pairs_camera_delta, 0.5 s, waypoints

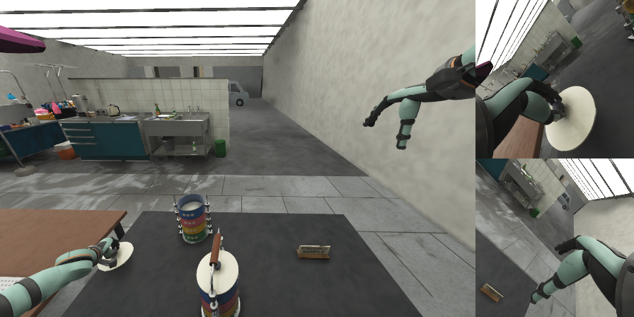R 319 -57 346, 1 79 61, 1 -61 79, 81, tips 13 -10 103, 18 89 104, 3 90 105. L -496 378 635, -8 77 64, 31 63 -72, 15, tips 12 -30 104, 21 -56 105, 5 -58 105. Base. Camera 696, 0 -90 -43

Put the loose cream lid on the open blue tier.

R: position x=+0 y=+0 z=+0 thumb thumb_x=+0 thumb_y=+0 thumb_z=+0 index index_x=+0 index_y=+0 index_z=+0 middle middle_x=+0 middle_y=+0 middle_z=+0 | L: position x=+110 y=-146 z=-27 rotation rx=+0.0 ry=+4.8 rz=+2.0 grip=-15 thumb thumb_x=+3 thumb_y=-14 thumb_z=-5 index index_x=-1 index_y=+8 index_z=-2 middle middle_x=+0 middle_y=+6 middle_z=-2 | base forward=+0 left=+0 turn_left=+0.0
